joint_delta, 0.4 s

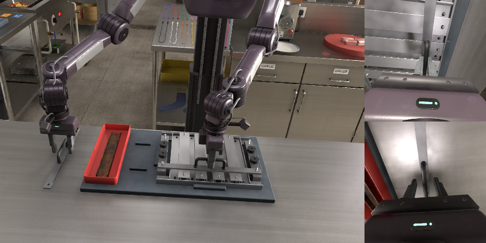R joints 28 29 14 38 -47 -66 17, 504 -507 29, 0 0 -100, 0 -100 0, 44. L joints 39 -14 -21 38 -17 -78 131, 579 -15 71, 0 0 -100, 100 1 0, 9. Torso joints 905. Base. Camera 1433 -131 739, -85 2 -52, -2 100 7

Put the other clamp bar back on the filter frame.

R503501498495503502497460 L503499498492503504499535 B500500500
